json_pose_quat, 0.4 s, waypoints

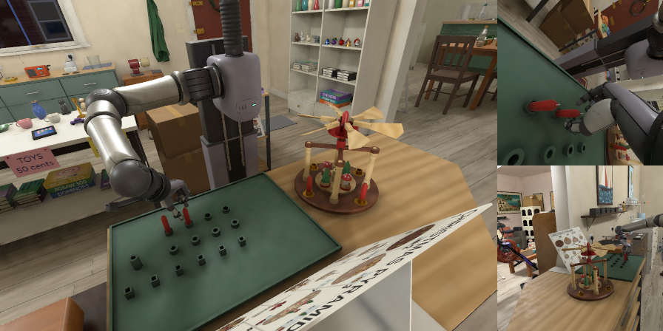R 371 -331 66, 13 22 -97, -86 50 0, 21, tips 13 16 104, 12 62 105, 6 37 62, -8 34 55. Base. Camera 869 -360 485, -76 35 -54, 46 89 -7
{"arm": {"position": [0.371, -0.331, 0.066], "rotation": [0.111, -0.494, 0.860, 0.065], "gripper": 0.021, "thumb": [0.013, 0.016, 0.104], "index": [0.012, 0.062, 0.105], "middle": [0.006, 0.037, 0.062], "ring": [-0.008, 0.034, 0.055]}, "base": [0.000, 0.000, 0.000]}

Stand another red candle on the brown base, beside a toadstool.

{"arm": {"position": [0.373, -0.328, 0.051], "rotation": [0.112, -0.493, 0.860, 0.065], "gripper": 0.011, "thumb": [0.013, 0.022, 0.104], "index": [0.012, 0.054, 0.105]}}
